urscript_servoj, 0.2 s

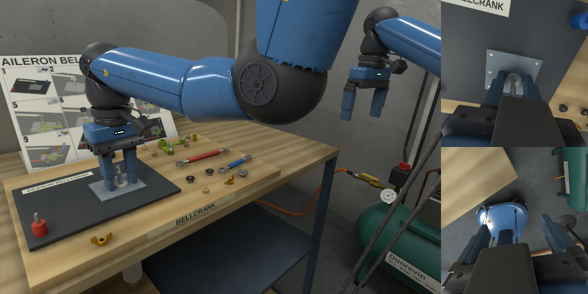R joints -3 -1 114 0 -113 4, 417 -196 131, 0 0 -100, 0 -100 0, 94. L joints 34 6 90 0 -96 -12, 407 432 44, 0 0 -100, 38 -93 0, 36. Torso joints 815. Camera -108 415 308, 87 -33 -37, -35 -94 2
servoj([-0.0607, -0.0172, 1.9849, 0.0005, -1.9673, 0.0618]) # right
rq_move(0) # right
servoj([0.5867, 0.1002, 1.5702, 0.0005, -1.6707, -0.2020]) # left
rq_move(159) # left
set_torso([0.815])

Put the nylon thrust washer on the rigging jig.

servoj([-0.0618, -0.0163, 1.9848, 0.0002, -1.9683, 0.0627]) # right
servoj([0.5882, 0.1006, 1.5671, 0.0013, -1.6681, -0.2034]) # left
